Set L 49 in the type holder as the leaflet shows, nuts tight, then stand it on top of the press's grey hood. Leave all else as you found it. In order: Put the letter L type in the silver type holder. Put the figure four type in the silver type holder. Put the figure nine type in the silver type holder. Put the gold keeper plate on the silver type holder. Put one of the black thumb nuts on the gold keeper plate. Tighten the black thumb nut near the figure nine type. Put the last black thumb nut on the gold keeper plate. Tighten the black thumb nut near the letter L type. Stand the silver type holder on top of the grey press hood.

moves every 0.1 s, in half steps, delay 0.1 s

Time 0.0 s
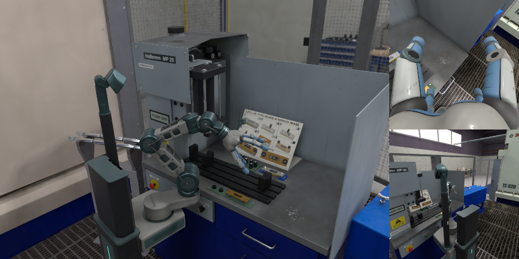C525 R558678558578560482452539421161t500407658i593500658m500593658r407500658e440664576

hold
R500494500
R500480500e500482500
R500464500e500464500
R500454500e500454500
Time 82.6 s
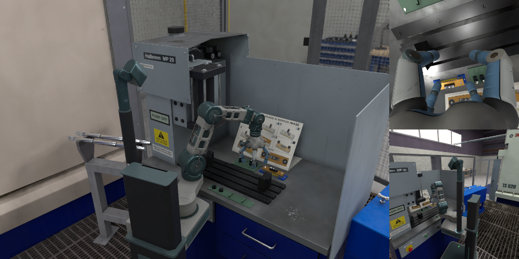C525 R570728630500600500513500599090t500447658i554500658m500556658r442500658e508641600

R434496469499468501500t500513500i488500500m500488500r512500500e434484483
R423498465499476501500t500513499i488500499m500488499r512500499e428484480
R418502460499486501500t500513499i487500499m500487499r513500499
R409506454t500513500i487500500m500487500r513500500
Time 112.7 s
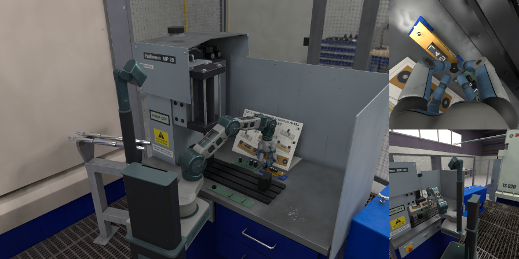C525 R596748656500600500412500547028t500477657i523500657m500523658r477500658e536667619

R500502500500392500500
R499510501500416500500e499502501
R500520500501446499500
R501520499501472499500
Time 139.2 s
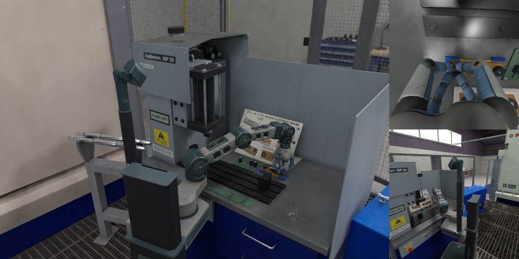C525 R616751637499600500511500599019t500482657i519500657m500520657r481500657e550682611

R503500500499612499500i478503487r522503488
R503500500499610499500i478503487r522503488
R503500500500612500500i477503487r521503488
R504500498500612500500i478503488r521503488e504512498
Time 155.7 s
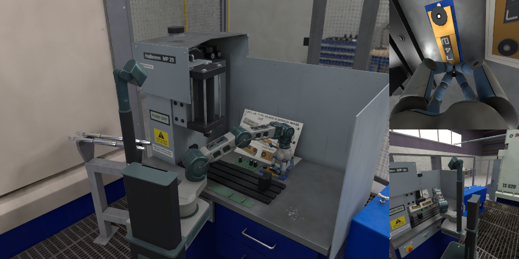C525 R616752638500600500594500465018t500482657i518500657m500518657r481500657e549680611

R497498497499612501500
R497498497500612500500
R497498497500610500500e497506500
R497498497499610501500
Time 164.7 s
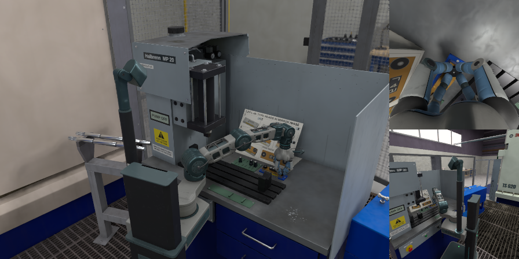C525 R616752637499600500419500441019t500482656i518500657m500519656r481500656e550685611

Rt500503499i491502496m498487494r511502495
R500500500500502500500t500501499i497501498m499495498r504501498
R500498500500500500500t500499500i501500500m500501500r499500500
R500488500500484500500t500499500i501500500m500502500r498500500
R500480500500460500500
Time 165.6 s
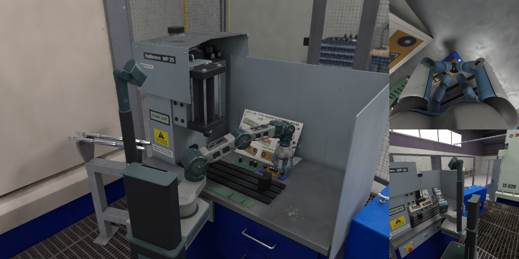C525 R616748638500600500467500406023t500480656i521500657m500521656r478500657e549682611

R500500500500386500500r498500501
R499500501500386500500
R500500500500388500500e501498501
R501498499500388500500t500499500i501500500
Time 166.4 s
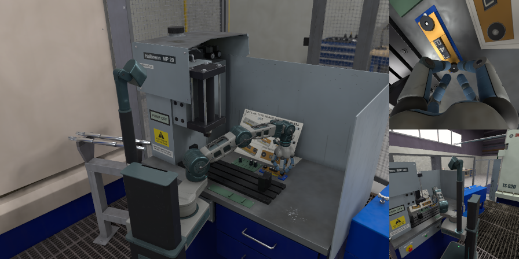C525 R617748637499600500598501478028t500476657i523500657m500523657r477500658e550679611

R499500501500386500500
R501500499500386500500e500494500
R501498499500388500500
R499500501500388500500
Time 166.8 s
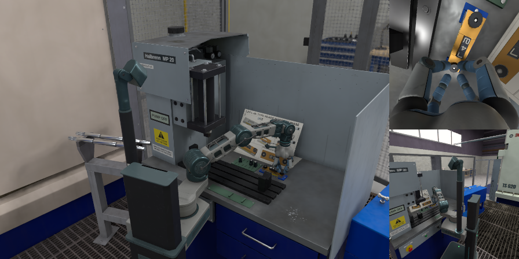C525 R617748637500600500580500559028t500476657i523500657m500523657r477500658e550678610

R500500500500386500500e500496500
R499500499501386501500
R499500501500386500500
R500500500500386500500
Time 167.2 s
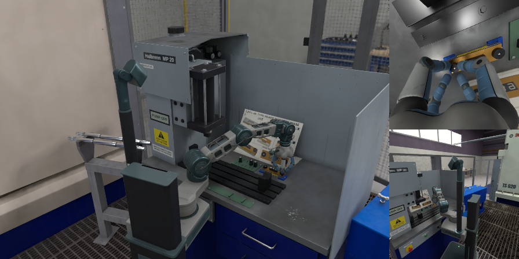C525 R616748637499600500509500600028t500476657i523500657m500523657r477500658e550676610

R500498500500386500500
R500498500500386500500
R500500500500388500500e500496500
R500502500500392500500
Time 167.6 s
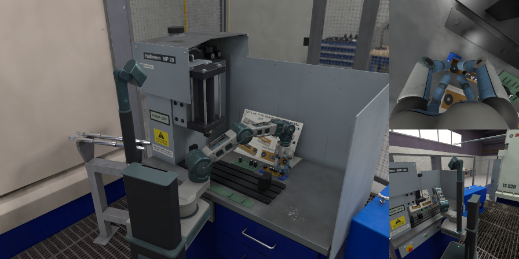C525 R616748637499600500431500572028t500476657i523500657m500523657r477500658e551674609

R500512500500416500500
R501520499500446500500
R500520500500474500500
R499514501
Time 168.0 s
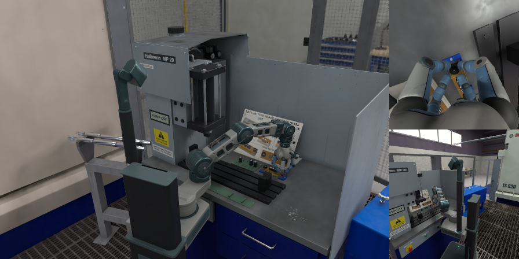C525 R617751637499600499403499526028t500476657i523500657m500523657r477500658e552674609

hold
R499502499500500500500
hold
hold
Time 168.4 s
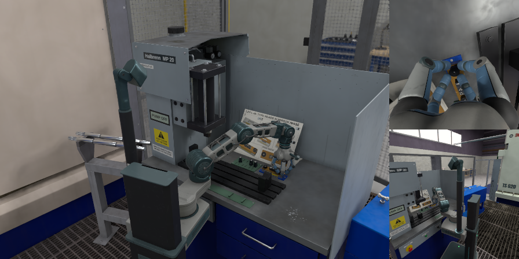C525 R616752637500600500403500524028t500476657i523500657m500523657r477500657e551674609

R500502500500502500500t500505500i496500500m500496500r505500500
R499502499
R500502497500502500500t500505500m500496500r505500500
R500502497500506500500t500500501i496500500m500496500r501500500
R500504497499522501500t500499500i499500500m500501500r500500499
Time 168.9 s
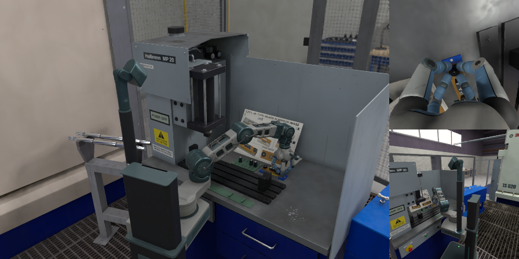C525 R616752638500600500403500526021t500480658i520500657m500520658r480500658e551674609

R500506497499542501500t500511494i486500493m500485492r516500492
R501508499500568500500t500521488i474500484m500473483r529500483e499514504
R503508497500592500500t500526484i466500476m500465475r537500475
R501510499499604501500t500526484i464500474m500463474r538500473
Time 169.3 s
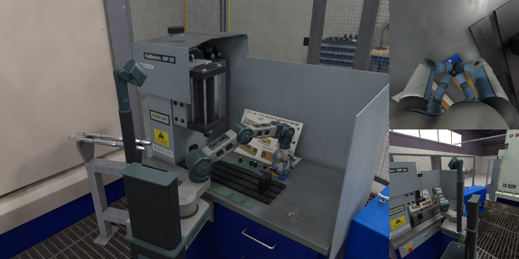C525 R616752638500600501420500559017t500482656i518500656m500518656r482500656e551676609

R503510497499604501500m500463474
R500510497497604500500t500526484i464500474
R500510497499606501500m500463473e499518504
R501510496499606501500
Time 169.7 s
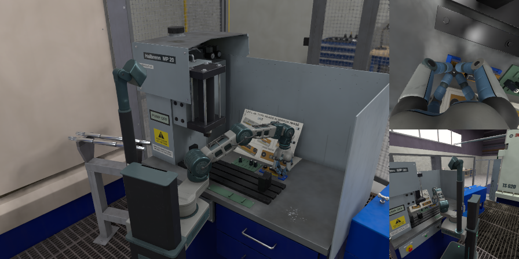C525 R616752638500600500483500598016t500482656i517500656m500518656r482500656e550677610

R501510496499604501500
R501510496499604501500
R501510496499606501500
R501510496499606501500
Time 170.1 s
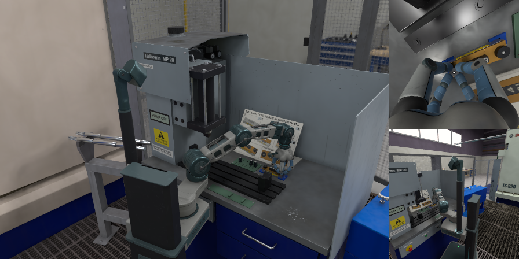C525 R616752638500600500555500584016t500483656i518500656m500518656r482500656e550679611

R501510496500606500500
R500510497500606500500e500516503
R500510497499606501500
R500510497499604501500
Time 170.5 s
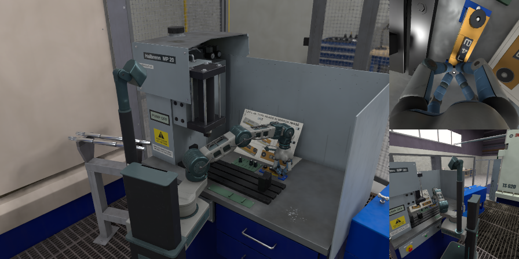C525 R616752638500600500598500522016t500483656i518500656m500518656r482500656e550681611

R500510497500604500500
R500510497500606500500
R500510497500606500500
R500510497500606500500e499514501
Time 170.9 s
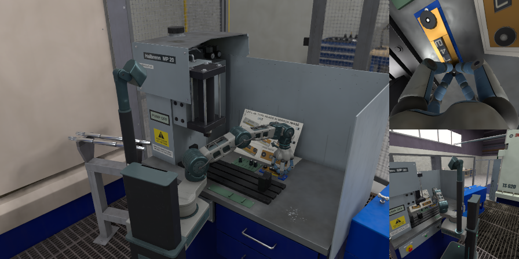C525 R616752638500600500586500449016t500482656i518500656m500518656r482500656e549681611

R500510497500602500500
R500510497500586500500
R500510497499566501500
R501510499499538501500
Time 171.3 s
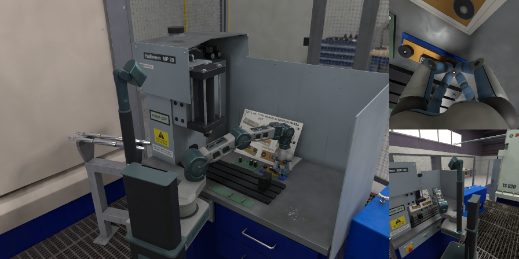C525 R616752638500600500539500408017t500482656i518500656m500518656r482500656e550683611

R500510497500518500500
hold
Ri463499473r538499473
R501510499499512501500
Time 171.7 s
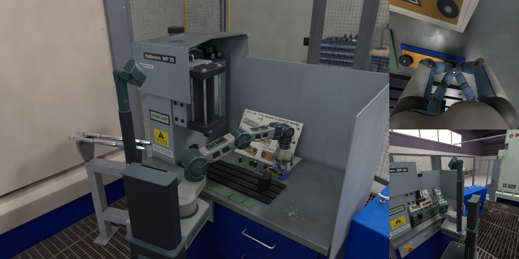C525 R616752638500600500531500405017t500482656i518500656m500518656r482500656e549682611

R500510497499530501500
R500510497500552500500
R500510497500562500500
R500510497500562500500
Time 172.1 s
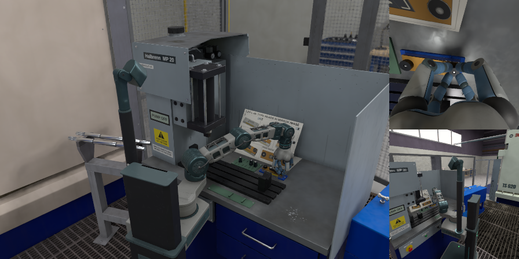C525 R616752638500600500510500400017t500482656i518500656m500518656r482500656e549683611

R500512497499544501500
hold
hold
R500512497500534500500
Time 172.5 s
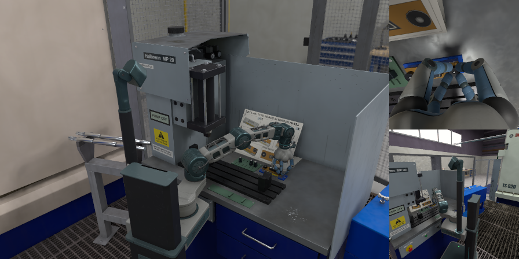C525 R616752638500600500490500400017t500482656i518500656m500518656r482500656e549683611

R500512497500556500500e499516501
R500512497499566501500
R500512497499564501500
R503512497500544500500t500526484i461499471r537499474
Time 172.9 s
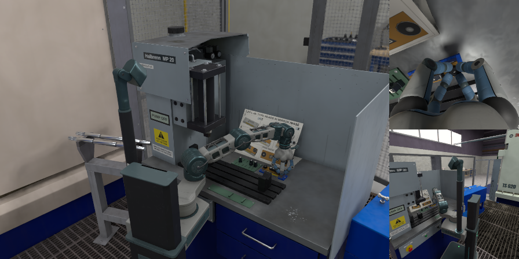C525 R616752638500600500460500408017t500483656i521500657m500518656r484500656e549684612

R505510491500522500500i459499470r533499476
hold
hold
R504508493t500519489i467499479m500470481r526499483
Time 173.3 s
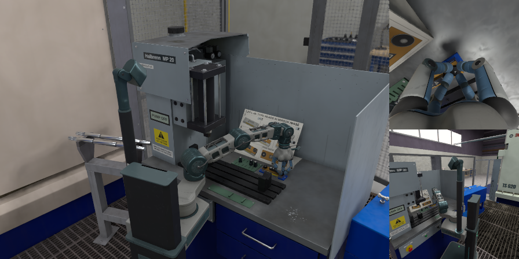C525 R616752638500600499449500414017t500483656i521500657m500518656r485500656e549684612

R504506493501508501500t500507497i488500495m500489495r509500496
R504504493501506501500t500499500i501500500m500501500r499500500
R504500493t500497500i503500500m500503500r497500500
R504490493500502500500i503500500m500503500
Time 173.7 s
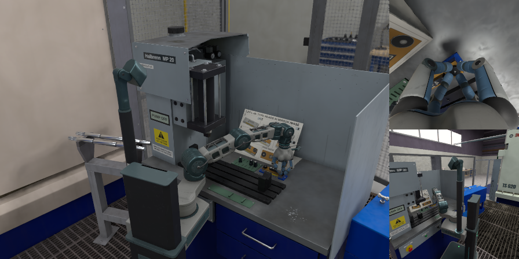C525 R616752638499600500448500415021t500480657i522500658m500520657r483500656e549684611

R504478496500498500500
R500468500500480500500i500500499m500501500
R499470501500456500500t500499500i499500500r499500499
R499478501500432500500t500498500m500501500r497500500
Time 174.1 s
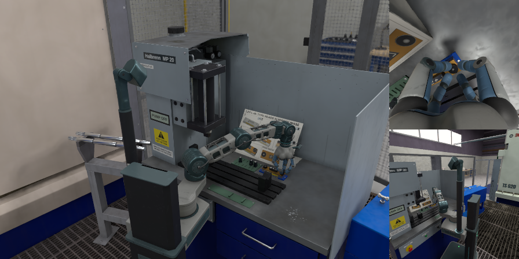C525 R616747637499600500457500410024t500479656i524500657m500522657r481500656e550682611

R499484501500416500500i500500501r496500501
R499486501500410500500t500498501m500501501
R500486503500408500500m500501501r498500501
R500486503500408500500e501496501
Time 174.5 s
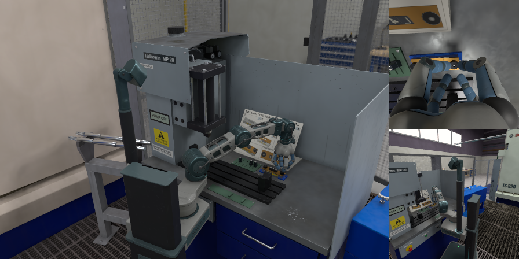C525 R616743638500600500517500402028t500477657i524500658m500523657r477500657e549679611

R497488503501408501500i500500499e501498496
R496488504501408501500e500496497
R497490506500408500500e500492503
R496494507500408500500e500492503
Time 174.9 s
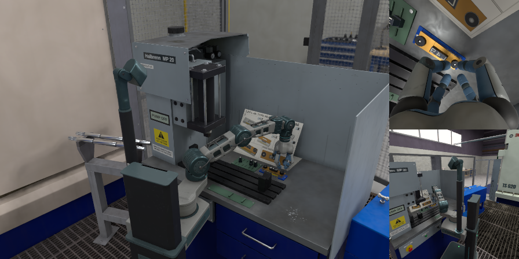C525 R616740639500600500576500435029t500476657i524500657m500524658r477500657e549677611

R495496509500408500500
R495494509500408500500
R493498513500408500500
R495502512500408500500
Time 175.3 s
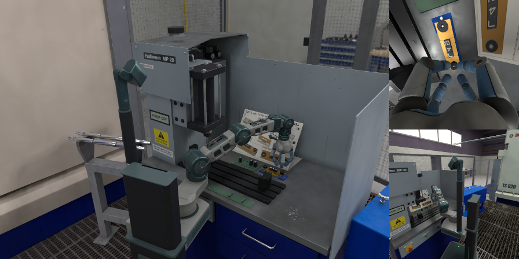C525 R615740641500600500600500499029t500476657i524500657m500524658r477500657e549676612

R493502510500410500500e499500507
R493502510500422500500
R495504509500436500500
R497504506500452500500
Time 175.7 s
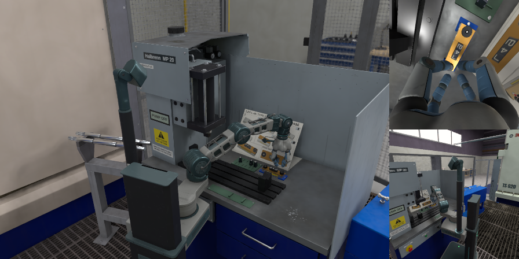C525 R613740643500600500582500557029t500476657i524500657m500524658r477500657e548675613

R499502501500468500500
R499502501500480500500
R500500500500488500500
R500500500
